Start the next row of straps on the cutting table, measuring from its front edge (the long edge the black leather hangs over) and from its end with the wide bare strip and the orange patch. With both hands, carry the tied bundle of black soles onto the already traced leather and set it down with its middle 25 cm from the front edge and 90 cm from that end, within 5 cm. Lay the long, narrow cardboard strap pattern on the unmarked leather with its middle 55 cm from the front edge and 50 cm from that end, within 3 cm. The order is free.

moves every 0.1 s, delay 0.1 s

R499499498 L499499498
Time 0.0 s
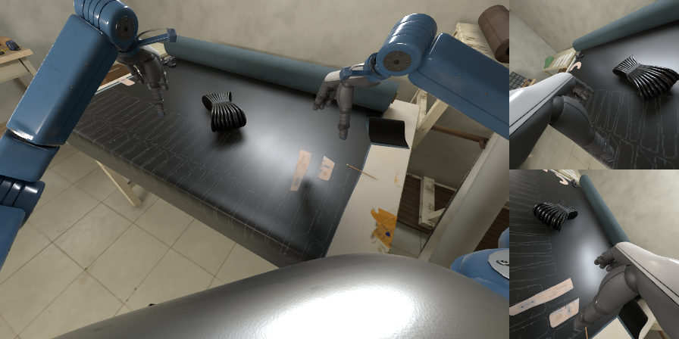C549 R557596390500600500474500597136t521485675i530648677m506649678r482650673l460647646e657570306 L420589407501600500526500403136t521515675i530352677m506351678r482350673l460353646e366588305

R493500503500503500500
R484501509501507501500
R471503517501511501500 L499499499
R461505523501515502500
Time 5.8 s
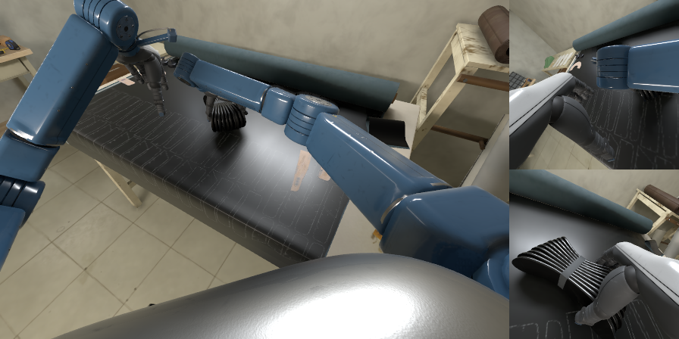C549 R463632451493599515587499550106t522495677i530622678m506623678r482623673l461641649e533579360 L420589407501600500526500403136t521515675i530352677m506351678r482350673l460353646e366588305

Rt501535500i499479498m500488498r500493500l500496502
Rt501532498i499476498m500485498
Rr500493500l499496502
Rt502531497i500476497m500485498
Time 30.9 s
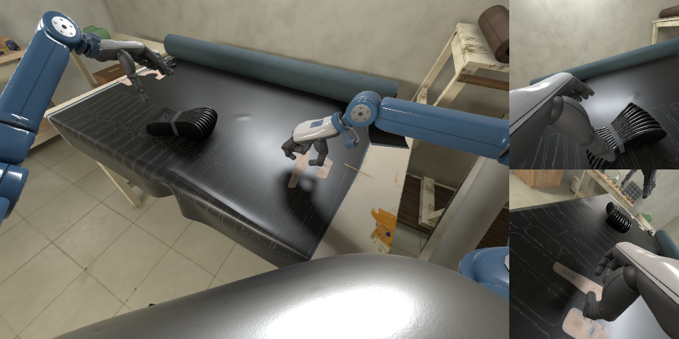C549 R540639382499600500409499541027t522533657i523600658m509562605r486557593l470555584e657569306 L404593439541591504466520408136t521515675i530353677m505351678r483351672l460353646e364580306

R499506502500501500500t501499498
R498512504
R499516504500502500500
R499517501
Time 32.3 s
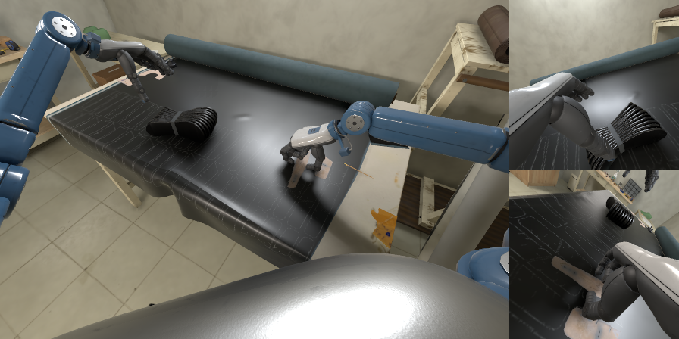C549 R540647384499600501410499543026t524534654i524600656m509562606r486557594l469556584e655572308 L404593439541591504466520408136t521515675i530353677m505351678r483351672l460353646e364580306

Rt500503500i500501500
Ri500501500
hold
Rt501502500
hold
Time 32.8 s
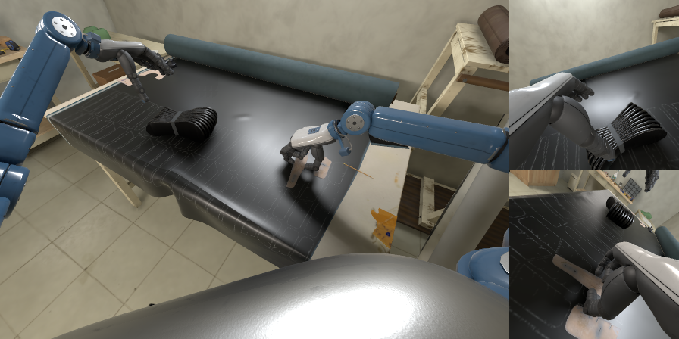C549 R540647384499600500410499543021t524539654i524600656m509562606r486557594l469556584e655572308 L404593439541591504466520408136t521515675i530353677m505351678r483351672l460353646e364580306

hold
Rt501502501i500501501
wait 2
Rt500499500i500499500m500500499
Rt500501499i500496499m500500496r500500497l501500498
Rt501504498i501493498m500499495r500500496l501501496
Ri501494499m500500495r500500496
Rm500500495r500500496l501501496
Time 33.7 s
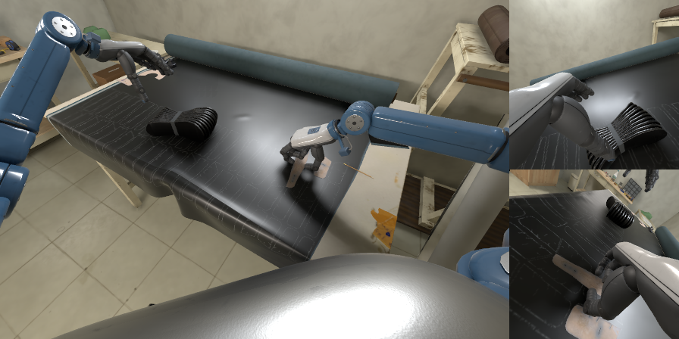C549 R540647384499600500409499543020t524539654i524599655m509562602r486557591l470556582e655572308 L404593439541591504466520408136t521515675i530353677m505351678r483351672l460353646e364580306

Rm500500496r500500496l501501497
Rm500500496r500501496l501501497
Rm500500496r500501496l500501497
Rm500500496r500501496l500501497
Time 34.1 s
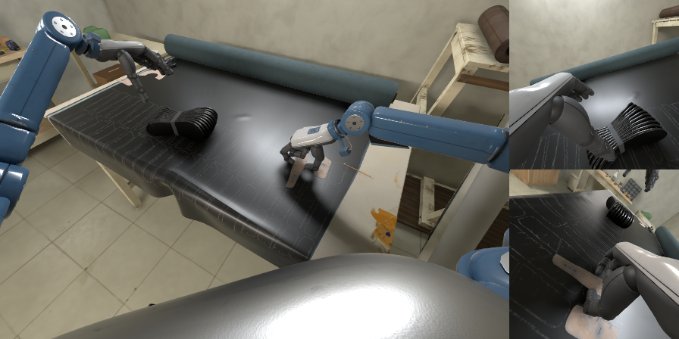C549 R540647385499600500410499543020t524539654i524599655m509562597r486557587l470557578e655572308 L404593439541591504466520408136t521515675i530353677m505351678r483351672l460353646e364580306

R500501498m501500496r499501496l500501497
R500497498m501501496r499501496l500501497
R500492498
R499489498t500506499i501494499m500502498r500502498l500501498
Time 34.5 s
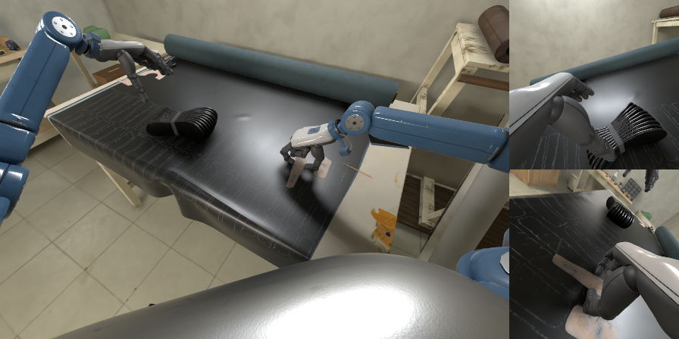C549 R540647384499600500409499543020t524539654i524598656m509562591r486558582l469559574e655572308 L404593439541591504466520408136t521515675i530353677m505351678r483351672l460353646e364580306

R499487498
R499487498
R499487499
hold
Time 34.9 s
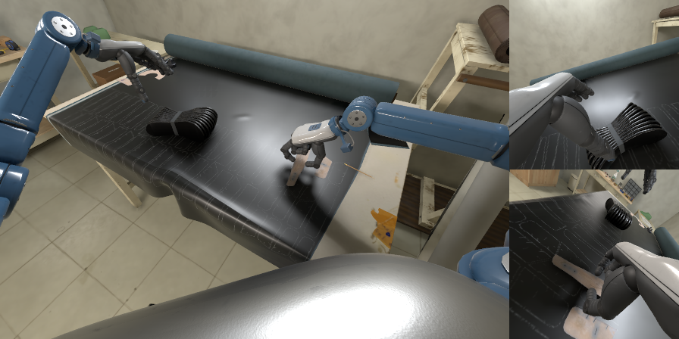C549 R540643384499600500410499543021t524539655i524598656m510564589r486560580l469560572e656571307 L404593439541591504466520408136t521515675i530353677m505351678r483351672l460353646e364580306

hold
R500499499i501493498r499501499
hold
hold
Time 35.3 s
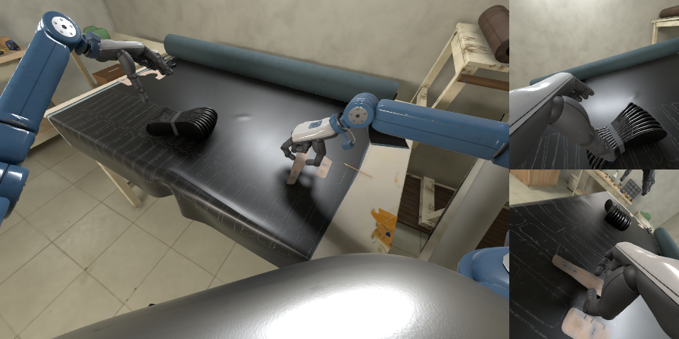C549 R540641384499600500409499543021t524539655i524598657m510564589r486560580l469560572e656570307 L404593439541591504466520408136t521515675i530353677m505351678r483351672l460353646e364580306

R499494500
R500487503
R501483514
R502485526
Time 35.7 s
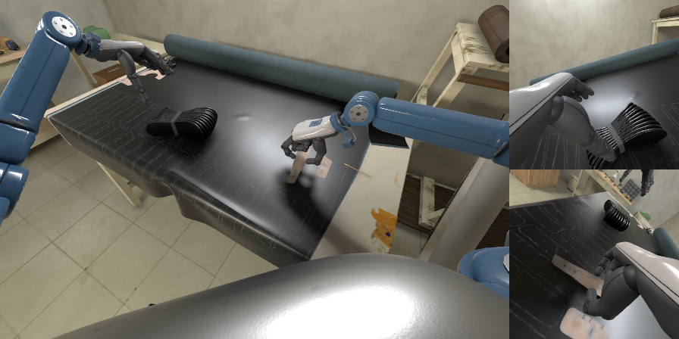C549 R540640384499600500409499543021t524539655i524598657m509564589r485561579l469560572e656570308 L404593439541591504466520408136t521515675i530353677m505351678r483351672l460353646e364580306

R503491540500499500500
R503496549
R504499554500499500500
R504499555e472511533
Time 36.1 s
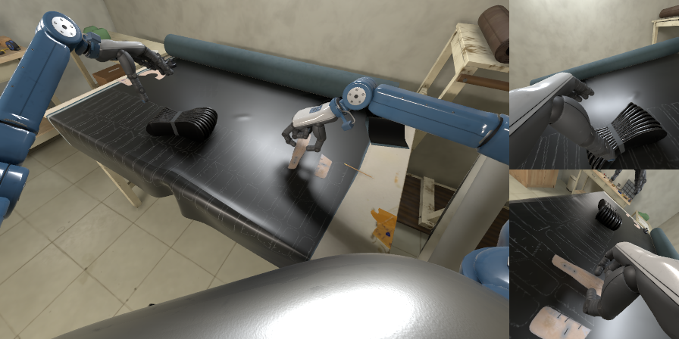C549 R542635400499600500409499542021t524539655i524598657m510564589r485561579l469560572e651573315 L404593439541591504466520408136t521515675i530353677m505351678r483351672l460353646e364580306

R505498555501499499500
R505497554502499499500
R504498554
R505499555502499499500
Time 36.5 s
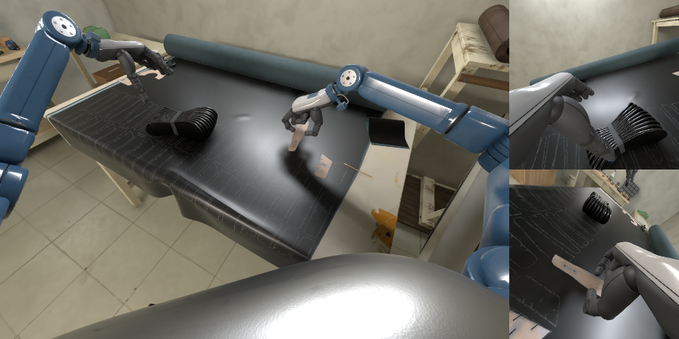C549 R544635422499600499408499540021t524539655i524598657m510564589r485561579l469560572e640577326 L404593439541591504466520408136t521515675i530353677m505351678r483351672l460353646e363580305

R505501554
R504504552e458504533
R503513541502500499500
R502522526
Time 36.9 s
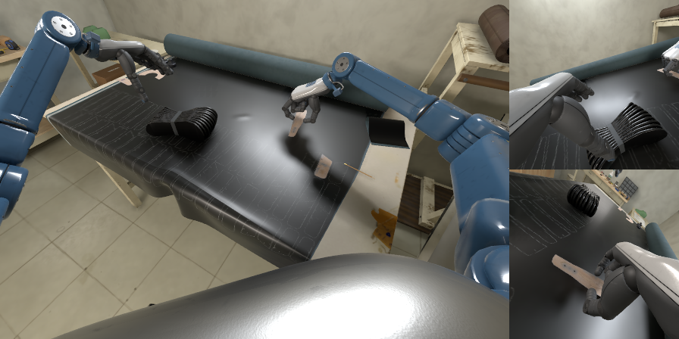C549 R546636444499600499408499539021t524539655i524598657m510564589r485561579l469560572e625580339 L404593439541591504466520408136t521515675i530353677m505351678r483351672l460353646e363580305

R501525511
R501520502
R500511499
hold
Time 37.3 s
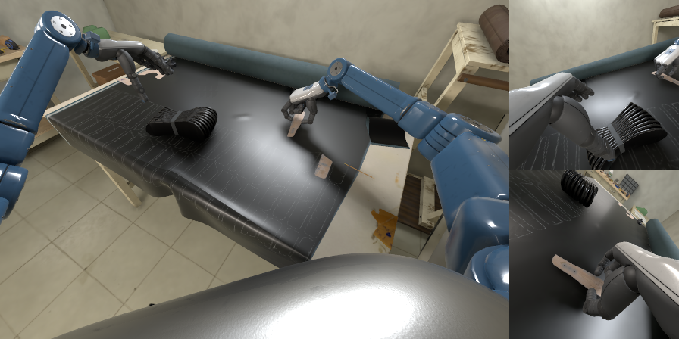C549 R547645451499600499408499539021t524539655i524598657m509564589r485561579l469560572e619583342 L404593438541591504466520408136t521515675i530353677m505351678r483351672l460353646e363580305

hold
hold
hold
Rt500504498i500496498
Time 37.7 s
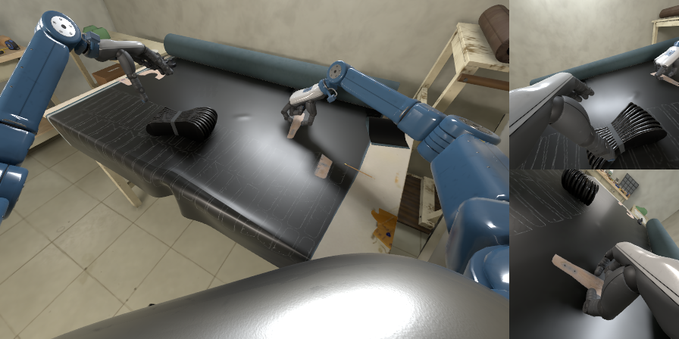C549 R547646451499600500408499539021t524539655i524598657m509564589r485561579l469560572e619584342 L404593438541591504466520408136t521515675i530353677m505351678r483351672l460353646e363580305

Rt500501500i500499500
Rt500499500i500501500
hold
Rt500498500i500502500
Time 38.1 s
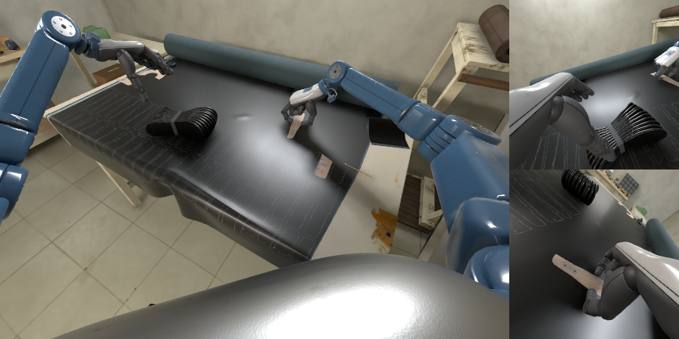C549 R547647451499600500408499539021t524539655i524598657m509564589r485561579l469560572e619584342 L404593438541591504466520408136t521515675i530353677m505351678r483351672l460353646e363580305

Rt499494500i499504501m500499506r500500504l501498504
Ri499502500m500499508r500498505l500498504
Rm499499508r500497510l501497508
Rt500498500i500501499m499500508l500499504
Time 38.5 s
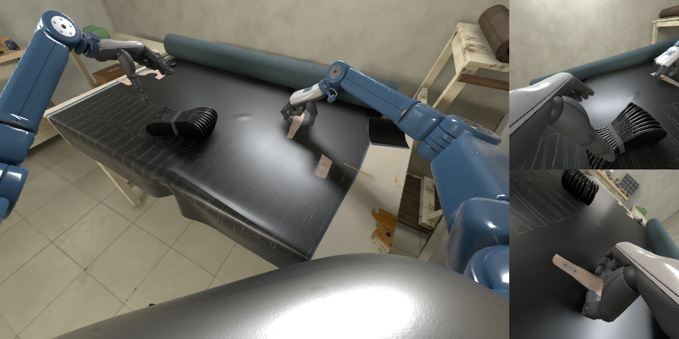C549 R547646451499600500408499539027t523533655i523601657m509563596r485559584l469558576e619584342 L404593439541591504466520408136t521515675i530353677m505351678r483351672l460353646e363580305

Rm499499507r500500505
R499496498m500499506r500500503l501500502
R499491498r500500503l501500502
R500483499m500500502r500500503l501500502
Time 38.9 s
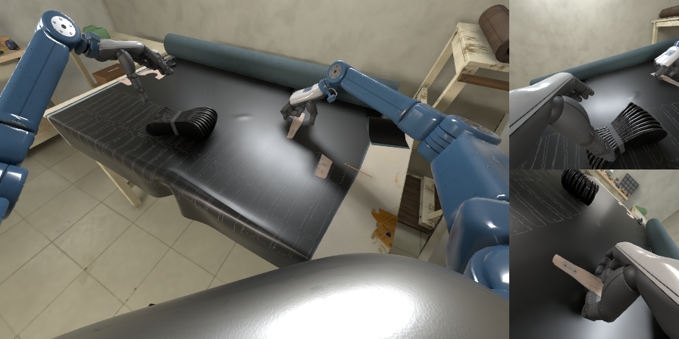C549 R547646451499600500408499539028t523532655i523602656m509562604r486558591l469557580e619584342 L404593438541591504466520408136t521515675i530353677m505351678r483351672l460353646e363580305

R500471499r500500502l500500502
R499460499l500500502e496484507
R499450498r500499501e497480507
R500448498l501499501e495480509
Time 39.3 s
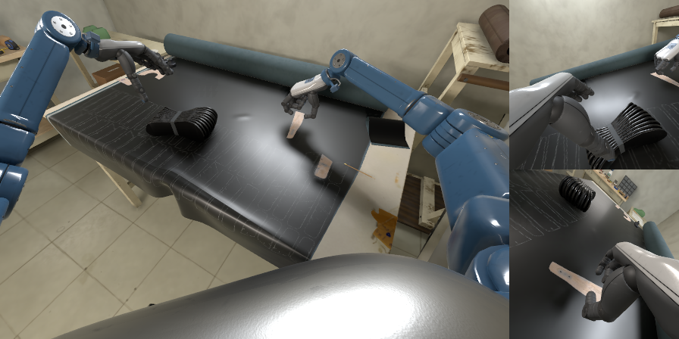C549 R547634451499600501408499539028t523532655i523602656m508562605r486558593l469557583e620580342 L404593438541591504466520408136t521515675i530353677m505351678r483351672l460353646e363580305

R500453498l501499501e493484509
R499466499l501499501e492488508
R499482499
hold
